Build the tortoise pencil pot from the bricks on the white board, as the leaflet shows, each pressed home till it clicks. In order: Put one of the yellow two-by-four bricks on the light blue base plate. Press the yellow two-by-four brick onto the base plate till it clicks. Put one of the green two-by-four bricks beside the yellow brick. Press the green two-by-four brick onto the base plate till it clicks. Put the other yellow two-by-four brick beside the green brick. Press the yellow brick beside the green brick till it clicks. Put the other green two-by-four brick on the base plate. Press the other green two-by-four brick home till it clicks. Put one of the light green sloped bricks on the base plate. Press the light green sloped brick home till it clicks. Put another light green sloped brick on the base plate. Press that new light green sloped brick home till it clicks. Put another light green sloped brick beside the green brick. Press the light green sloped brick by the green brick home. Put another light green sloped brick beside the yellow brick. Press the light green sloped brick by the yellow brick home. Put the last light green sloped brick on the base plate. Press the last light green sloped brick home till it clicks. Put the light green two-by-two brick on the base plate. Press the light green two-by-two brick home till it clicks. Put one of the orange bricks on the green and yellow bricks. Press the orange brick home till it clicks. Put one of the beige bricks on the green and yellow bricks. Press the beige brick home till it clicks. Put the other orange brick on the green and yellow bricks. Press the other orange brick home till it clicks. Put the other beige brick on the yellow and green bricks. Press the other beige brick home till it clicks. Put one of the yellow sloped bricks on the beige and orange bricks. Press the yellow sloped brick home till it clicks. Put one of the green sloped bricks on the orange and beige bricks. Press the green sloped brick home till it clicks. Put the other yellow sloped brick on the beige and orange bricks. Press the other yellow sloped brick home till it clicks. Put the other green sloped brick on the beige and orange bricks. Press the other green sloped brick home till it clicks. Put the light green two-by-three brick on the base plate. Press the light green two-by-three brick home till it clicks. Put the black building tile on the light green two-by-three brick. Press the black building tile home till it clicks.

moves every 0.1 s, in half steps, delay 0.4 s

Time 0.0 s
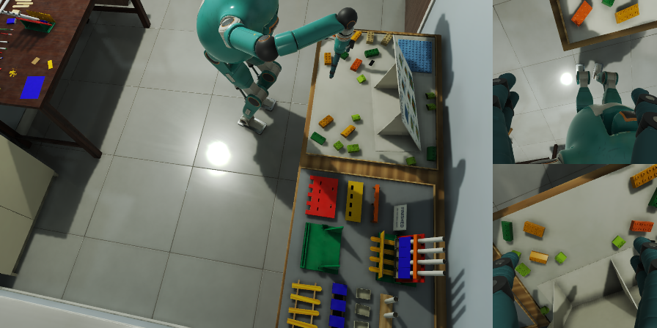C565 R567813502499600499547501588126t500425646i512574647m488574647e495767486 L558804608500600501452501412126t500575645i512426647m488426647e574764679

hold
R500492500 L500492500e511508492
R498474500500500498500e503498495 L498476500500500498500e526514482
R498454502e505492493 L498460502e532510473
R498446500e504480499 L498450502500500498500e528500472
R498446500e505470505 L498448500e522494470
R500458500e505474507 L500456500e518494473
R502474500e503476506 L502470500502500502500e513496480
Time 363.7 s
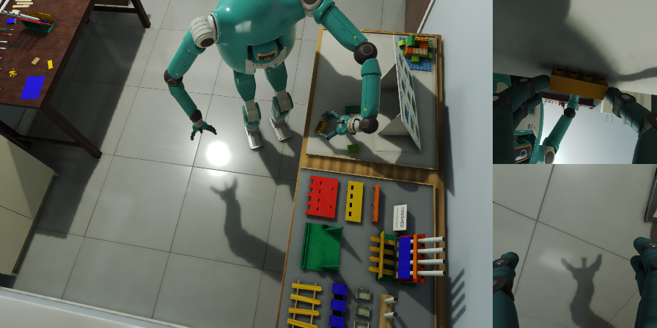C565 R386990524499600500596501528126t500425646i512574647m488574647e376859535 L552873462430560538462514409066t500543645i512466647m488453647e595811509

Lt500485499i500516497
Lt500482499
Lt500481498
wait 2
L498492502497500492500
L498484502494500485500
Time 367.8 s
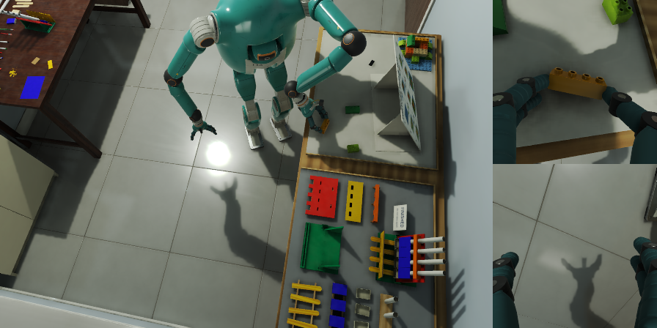C565 R386990524499600500596501528126t500425646i512574647m488574647e376859535 L550871464555578471466489407063t500539646i512465649m488453647e576780496

hold
L500502500
L500506500
hold
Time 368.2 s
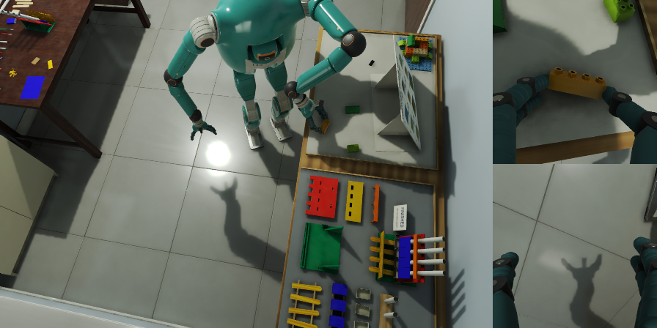C565 R386990524499600500596501528126t500425646i512574647m488574647e376859535 L550872464555578471466489407063t500539646i512465649m488453647e576781496

hold
hold
L502502500t500501500i500510499
L502500500t500499500i500500501
L502500500500500500500t500501500i500498500m500498500
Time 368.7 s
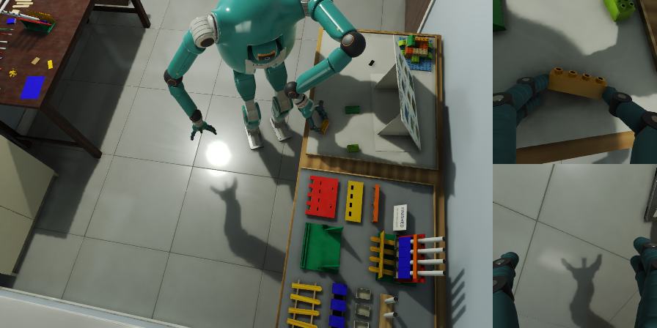C565 R386990524499600500596501528126t500425646i512574647m488574647e376859535 L550872464555578471466489407063t500539646i512465649m488453647e576781495

L502498500t500501500i500497500m500497500
Lt500503500i500496499m500495500
L500498500t500508500i500489498m500492500
Lt500508500i500486498m500493500
Lt500506499i500490498m500497500
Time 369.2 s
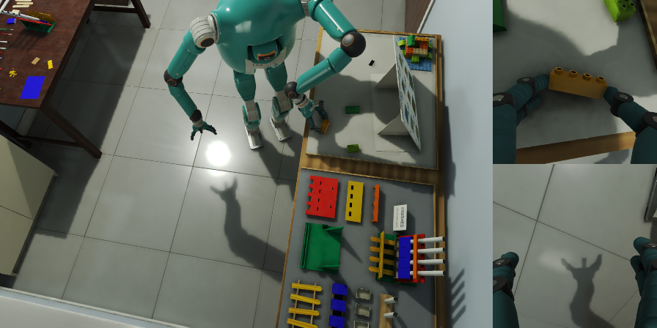C565 R386990524499600500596501528126t500425646i512574647m488574647e376859535 L550872464555578471466489407066t500541646i512464650m488453647e576781495

Lm500502500
Li500499499m500505500
L500498500t500499500i500502500m500503500
L500494500505500509500i500502500m500504500
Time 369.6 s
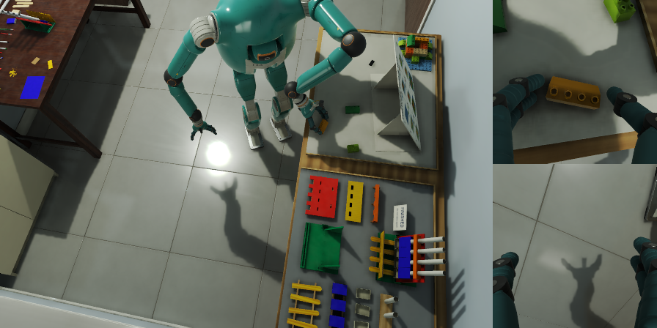C565 R386990524499600500596501528126t500425646i512574647m488574647e376859535 L550872464555578471466489407080t500548646i512455648m488446647e576781496

L500492500511502521500t500498500m500501500
L504494499517502532500t500487500i500509500m500509500
L504498499522502539500t500498500i500502500m500502500
L504500497525500543500t500488499i500511499m500512500
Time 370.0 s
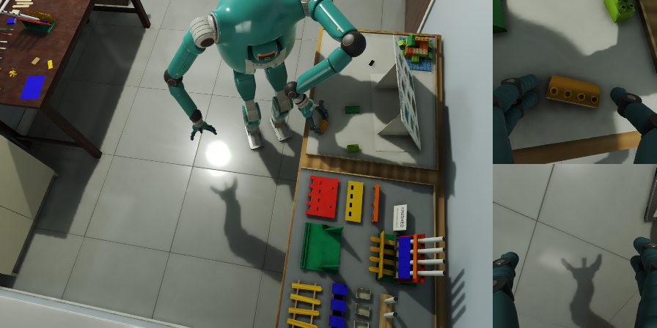C565 R386990524499600500596501528126t500425646i512574647m488574647e376859535 L550872464555578471466489407083t500550645i512451647m488449647e576781496

L504502497523500545500t500506500i500496500m500499500
L504504497520502541500
L504504497517502536500
L502508498514502526500
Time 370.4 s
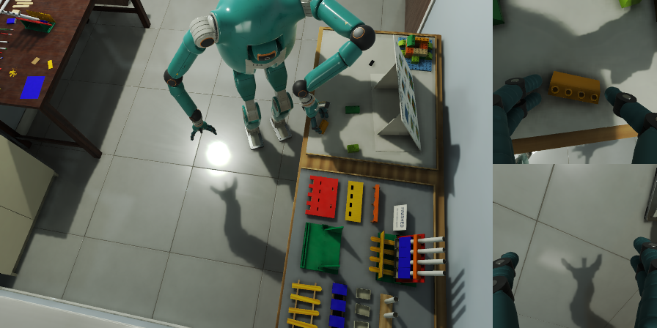C565 R386990524499600500596501528126t500425646i512574647m488574647e376859535 L550871464537591481467494406070t500542646i512456647m488454647e587778502

L502510498509502519500
L500506500505500509500
hold
hold
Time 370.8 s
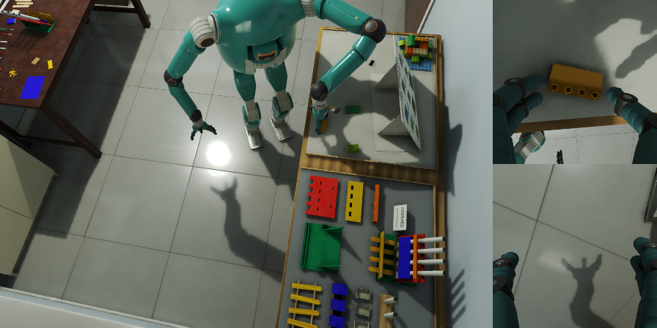C565 R386990524499600500596501528126t500425646i512574647m488574647e376859535 L550872464509600496468499405076t500547646i512453647m488454647e597781510

hold
L502502498
L504506497498500500500
hold
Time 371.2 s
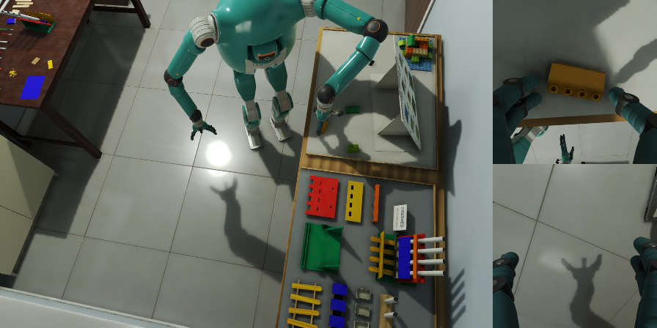C565 R386990524499600500596501528126t500425646i512574647m488574647e376859535 L550873464500600501467500405078t500548646i512453647m488453647e599783511

hold
hold
Lt500492500i500520500
hold
Li500519500
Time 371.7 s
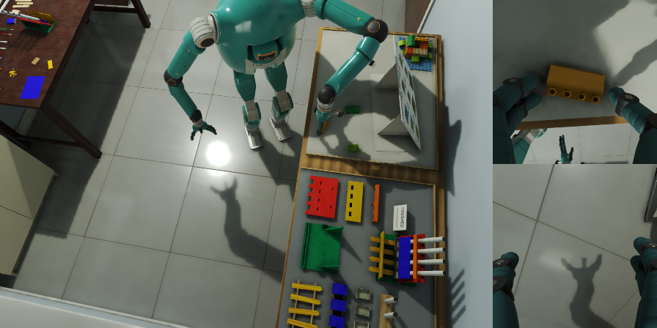C565 R386990524499600500596501528126t500425646i512574647m488574647e376859535 L550874463500600500467500405078t500548646i512453647m488453647e599783511

Li500515499
Lt500495499i500519497
Lt500491499i500519497
Lt500487498
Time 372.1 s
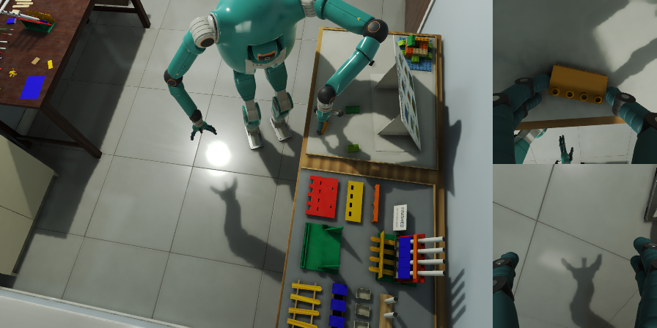C565 R386990524499600500596501528126t500425646i512574647m488574647e376859535 L550874463500600500467500405066t500543646i512466647m488453647e599783511

Lt500482498
Lt500479497i500516496
Lt500476496
hold
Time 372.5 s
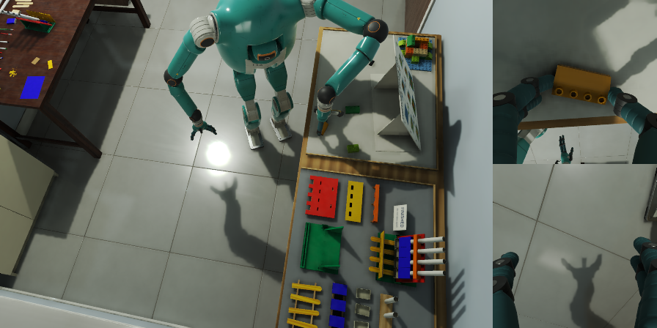C565 R386990524499600500596501528126t500425646i512574647m488574647e376859535 L550874463500600500467500405066t500545646i512471648m488453647e599783511

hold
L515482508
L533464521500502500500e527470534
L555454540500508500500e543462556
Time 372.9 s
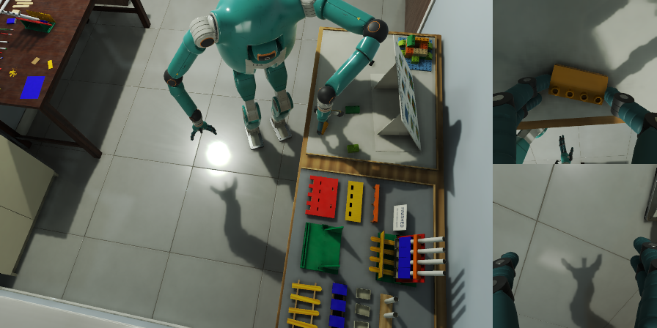C565 R386990524499600500596501528126t500425646i512574647m488574647e376859535 L550874463500600500467500405063t500540645i512466649m488453647e599783511

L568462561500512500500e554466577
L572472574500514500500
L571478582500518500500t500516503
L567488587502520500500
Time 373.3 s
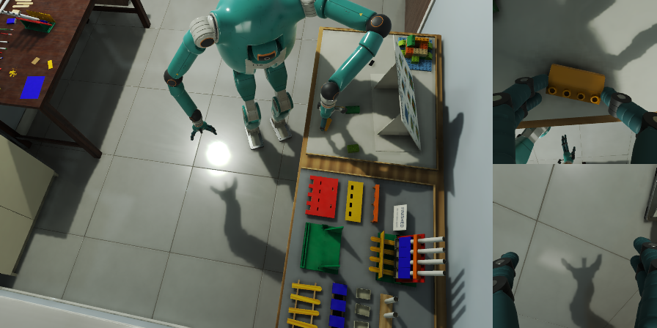C565 R386990524499600500596501528126t500425646i512574647m488574647e376859535 L555869466500600499466499406062t500538645i512464649m488453647e602780514

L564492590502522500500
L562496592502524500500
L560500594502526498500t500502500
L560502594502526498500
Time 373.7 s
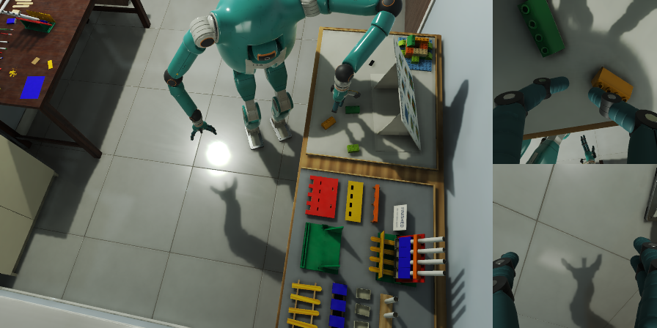C565 R386990524499600500596501528126t500425646i512574647m488574647e376859535 L570863483500600499455499411042t500529644i512486644m488453647e614775533

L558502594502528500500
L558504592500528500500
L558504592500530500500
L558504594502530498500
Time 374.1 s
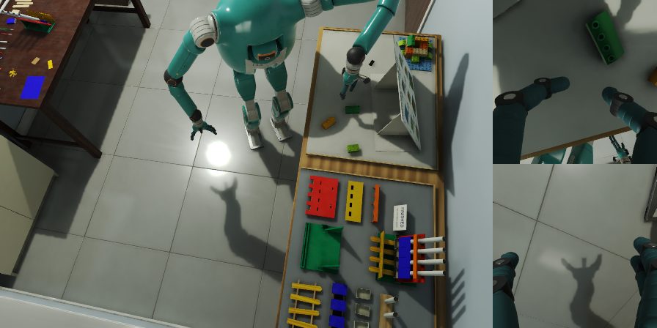C565 R386990524499600500596501528126t500425646i512574647m488574647e376859535 L584862503501600500440500420054t500540645i512486644m488453647e621773557

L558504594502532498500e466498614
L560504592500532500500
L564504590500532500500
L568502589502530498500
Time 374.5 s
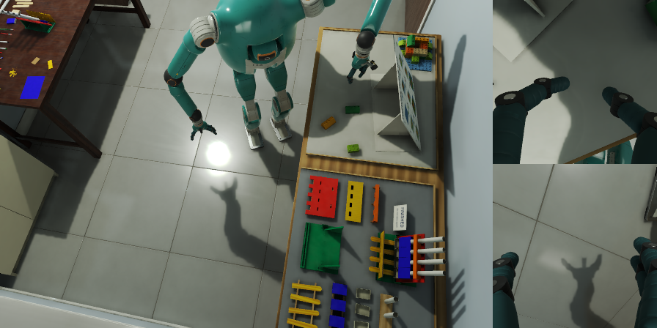C565 R386990524499600500596501528126t500425646i512574647m488574647e376859535 L596863523500600499424500435054t500540645i512486644m488453647e620772583

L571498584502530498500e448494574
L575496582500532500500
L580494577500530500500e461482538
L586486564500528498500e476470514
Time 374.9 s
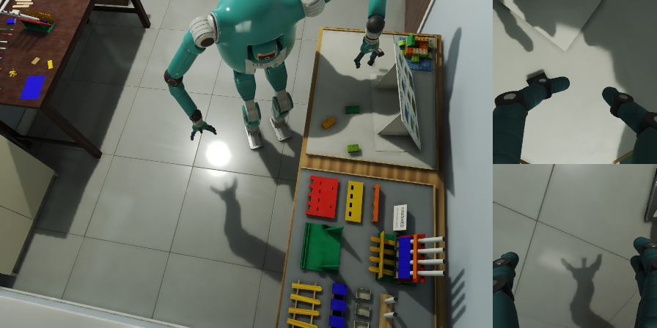C565 R386990524499600500596501528126t500425646i512574647m488574647e376859535 L610863542501600499411500454054t500540645i512486644m488453647e611771607

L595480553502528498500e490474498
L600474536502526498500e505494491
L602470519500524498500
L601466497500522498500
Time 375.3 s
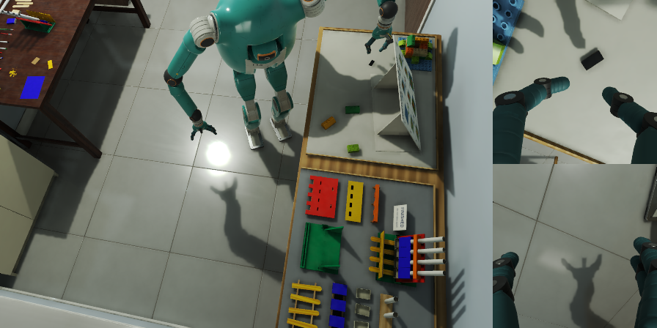C565 R386990524499600500596501528126t500425646i512574647m488574647e376859535 L626862559501600499403500474054t500540645i512486644m488453647e601768620

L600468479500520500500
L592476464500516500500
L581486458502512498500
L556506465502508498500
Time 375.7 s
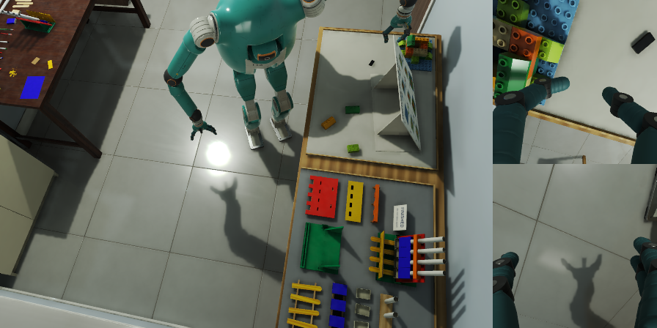C565 R386990524499600500596501528126t500425646i512574647m488574647e375859535 L648856566501600498400501492054t500540645i512486644m488453647e601766619

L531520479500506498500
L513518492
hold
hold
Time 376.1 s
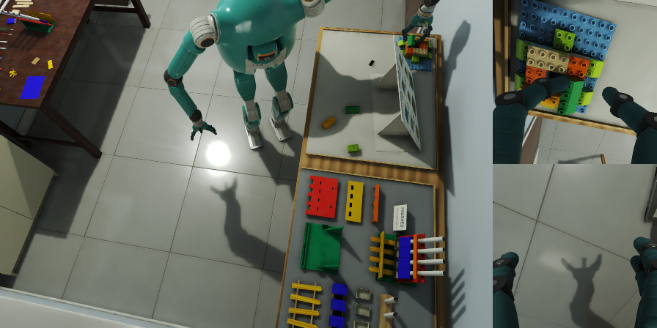C565 R386990524499600500596501528126t500425646i512574647m488574647e375859535 L666852558501600499400501503054t500540645i512486644m488453647e611768606

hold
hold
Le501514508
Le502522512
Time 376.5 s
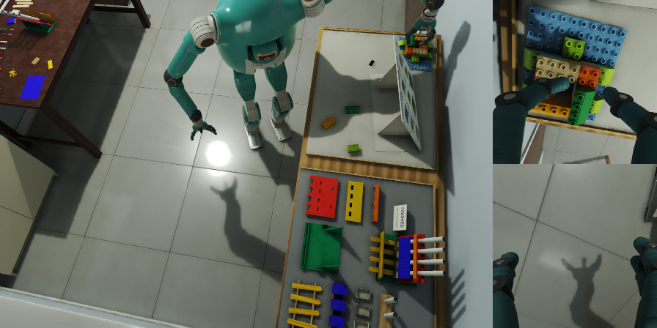C565 R386990524499600500596501528126t500425646i512574647m488574647e375859535 L669855556501600498400501505054t500540645i512486644m488453647e614770601

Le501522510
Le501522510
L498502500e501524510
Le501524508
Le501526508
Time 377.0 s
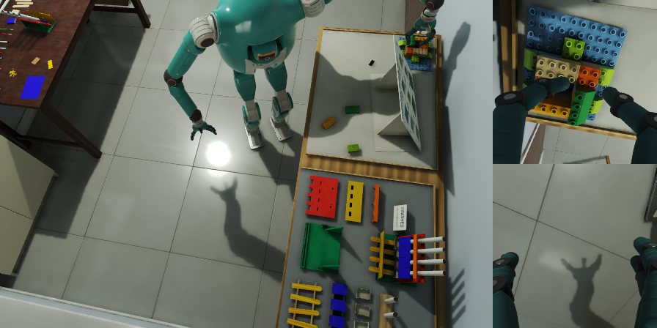C565 R386990524499600500596501528126t500425646i512574647m488574647e376859535 L669855556502600498400502505054t500540645i512486644m488453647e614772603

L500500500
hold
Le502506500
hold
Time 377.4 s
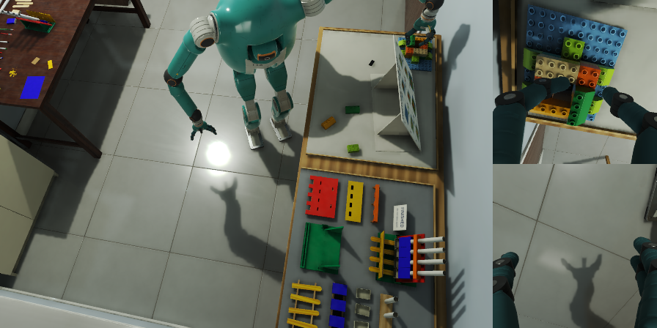C565 R386990524499600500596501528126t500425646i512574647m488574647e376859535 L669855556502600498400502505054t500540645i512486644m488453647e613776605

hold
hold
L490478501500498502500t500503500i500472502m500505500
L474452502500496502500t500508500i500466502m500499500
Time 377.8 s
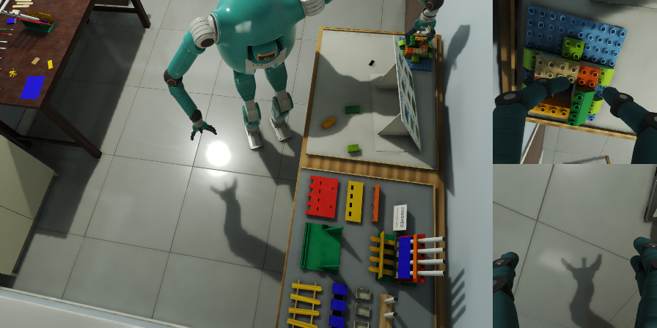C565 R386990524499600500596501528126t500425646i512574647m488574647e375859535 L669855556502600498400502505054t500540645i512486644m488453647e613779606

L450432501500490500500m500499500e476502542
L425422499500482500500e469504551
L411422497500476502500e469502547
L404428492502470502500i500498500e471498539
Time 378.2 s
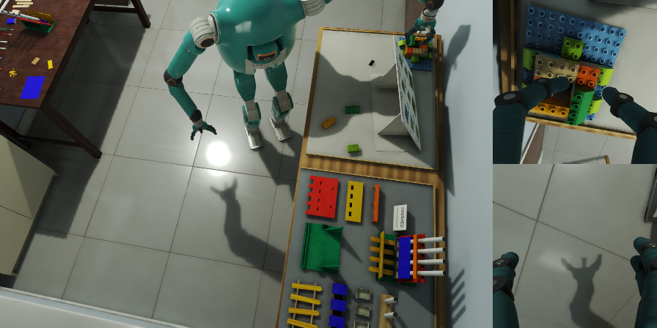C565 R386990524499600500596501528126t500425646i512574647m488574647e375859535 L668853556501600498400501504056t500541645i512482645m488454647e613779607

L399436485502466502500e478498528
L396442477500464502500e485500518
L392452467501462504500e495494505
L393460457501460504500e506490489
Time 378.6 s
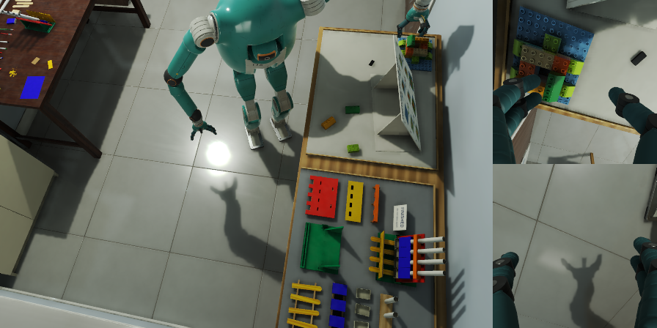C565 R386990524499600500596501528126t500425646i512574647m488574647e376859535 L654838556502600498400502492078t500548645i512453646m488453647e607779617

L393472445501462504500e518486473
L394482437501464504500e528484459
L401492430501466504500e536478444
L404502423501470504500e542474427
